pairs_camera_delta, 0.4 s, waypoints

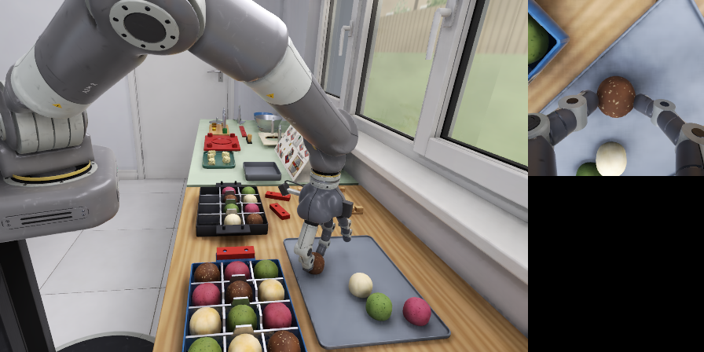R 115 178 701, -5 93 38, 59 -28 76, 37, tips 0 -32 176, 30 118 163, 0 29 178, -30 112 166. Base. Camera 462, 5 -93 -37

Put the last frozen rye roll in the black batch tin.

position x=-2 y=-47 z=-13 grip=-15 thumb thumb_x=+0 thumb_y=+4 thumb_z=-1 index index_x=+0 index_y=-7 index_z=+5 middle middle_x=+0 middle_y=-5 middle_z=-1 ring ring_x=+0 ring_y=-2 ring_z=+2 | base forward=+0 left=+0 turn_left=+0.0
